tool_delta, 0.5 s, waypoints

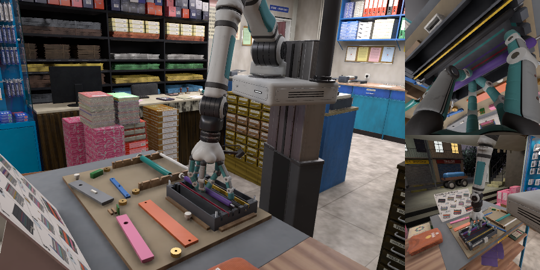R 16 408 844, -8 99 -6, -78 -10 -61, 13, tips 0 -14 146, 90 -29 145, 8 12 146, -9 12 146, -89 -29 145. Base. Camera 485, 1 27 96, 100 -2 0

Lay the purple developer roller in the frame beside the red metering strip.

R498498504499499501488t500515491i499500501m495488493r505487493l499500500 B500500500
